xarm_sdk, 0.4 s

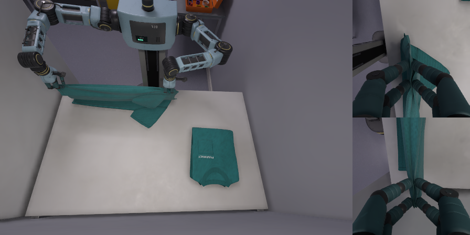R 393 -487 220, -15 0 -99, 99 -3 -15, 1, tips 18 -5 131, 19 12 132, -19 14 131, -19 -3 131. L 410 122 238, -14 0 -99, 99 -3 -14, 0, tips 19 7 132, 19 -10 132, -19 -8 132, -19 9 132. Base. Camera 984 83 1056, -43 9 -90, 2 100 9
right.set_servo_cartesian([393.3, -487.4, 219.8, -171.4, 0.1, 88.5])
right.set_gripper_position(7)
right.move_thumb(18.2, -4.7, 131.0)
right.move_index(18.6, 12.4, 132.1)
right.move_middle(-18.6, 14.1, 130.8)
right.move_ring(-18.6, -3.4, 130.6)
left.set_servo_cartesian([409.5, 122.2, 238.0, -172.0, 0.0, 88.3])
left.set_gripper_position(2)
left.move_thumb(18.6, 6.6, 131.6)
left.move_index(18.6, -9.9, 132.3)
left.move_middle(-18.6, -7.8, 132.2)
left.move_ring(-18.6, 8.5, 132.0)
base.move(0.0, 0.0, 0.0)

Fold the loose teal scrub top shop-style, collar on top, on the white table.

right.set_servo_cartesian([365.6, -484.9, 245.7, -171.9, 0.0, 90.1])
right.set_gripper_position(0)
right.move_thumb(18.2, 23.8, 111.6)
right.move_index(18.6, -30.9, 99.2)
right.move_middle(-18.6, -26.2, 102.5)
right.move_ring(-18.6, 33.1, 99.2)
left.set_servo_cartesian([362.4, 125.2, 253.7, -172.1, 0.1, 90.1])
left.set_gripper_position(0)
left.move_thumb(18.4, -23.6, 111.1)
left.move_index(18.6, 32.9, 98.5)
left.move_middle(-18.6, 33.6, 98.5)
left.move_ring(-18.6, -32.7, 98.5)
base.move(0.1, 0.0, 0.0)
